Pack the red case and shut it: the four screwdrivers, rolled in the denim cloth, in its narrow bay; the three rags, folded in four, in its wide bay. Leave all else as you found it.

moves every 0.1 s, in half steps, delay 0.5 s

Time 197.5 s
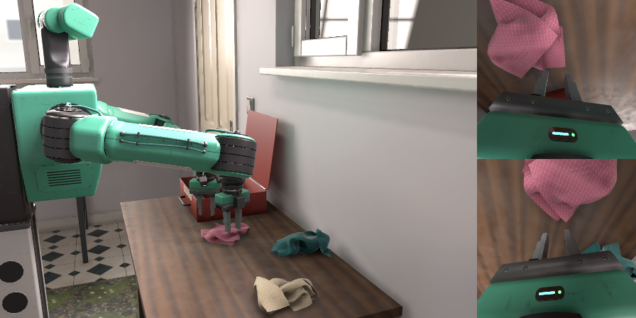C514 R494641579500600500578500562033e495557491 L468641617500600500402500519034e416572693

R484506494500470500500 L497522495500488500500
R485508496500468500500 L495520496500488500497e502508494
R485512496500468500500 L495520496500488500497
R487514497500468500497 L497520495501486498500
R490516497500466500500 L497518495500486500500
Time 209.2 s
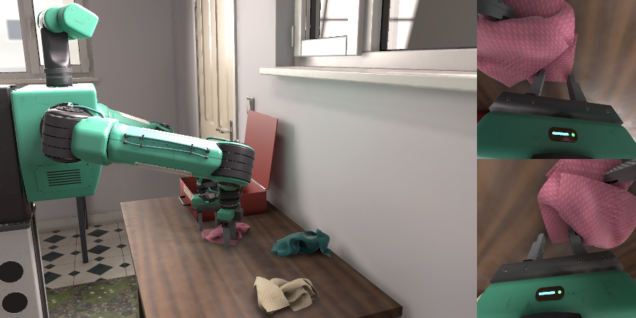C514 R491656587500600501532499595048e494564501 L470656615500600500400500497048e417581689

R498502499503500500497 L498502499500500500495
R499502502506500500492 L497502500500500500490
R499502502504500498500
R498502499504500498500 L497502500500500500497
R498500499
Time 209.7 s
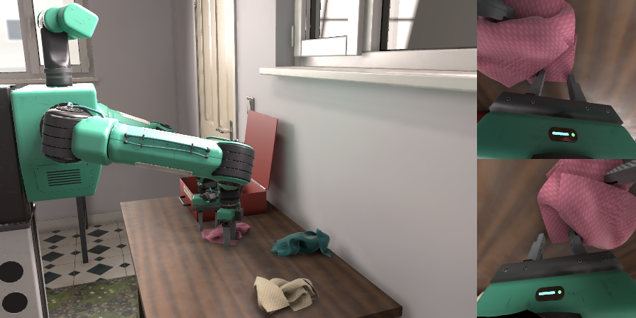C514 R491656587500600500532500595048e494564502 L470656615500600500400500497046e417581689

hold
R498500499500500500490 L498502499500500500494
R498500499500500500490
hold
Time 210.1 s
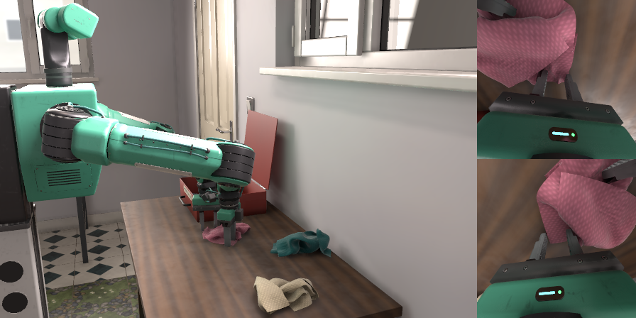C514 R492656587501600503532497595040e494565500 L470656615500600500400500497036e417581689

hold
R498500499497500500493 L497502500500500500493
hold
R497502497500500500500
